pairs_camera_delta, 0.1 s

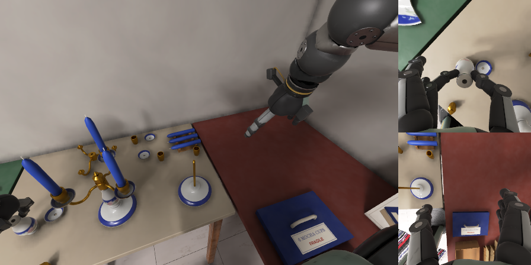R 209 -25 500, -2 48 88, 91 -35 21, 126, tips 0 -75 145, 23 74 147, 0 74 147, -23 74 147. L -531 251 492, -35 56 75, 51 -56 65, 21, tips 0 21 144, 23 -79 145, 0 -18 146, -23 -79 145. Base. Camera 620, 0 -75 -66

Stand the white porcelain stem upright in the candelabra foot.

R: position x=+0 y=+0 z=+0 | L: position x=-11 y=-12 z=-1 rotation rx=+0.1 ry=-0.1 rz=+0.1 grip=-15 thumb thumb_x=+0 thumb_y=-13 thumb_z=-4 index index_x=+0 index_y=+0 index_z=+0 middle middle_x=+0 middle_y=+17 middle_z=-6 ring ring_x=+0 ring_y=+2 ring_z=+0 | base forward=+0 left=+0 turn_left=+0.0
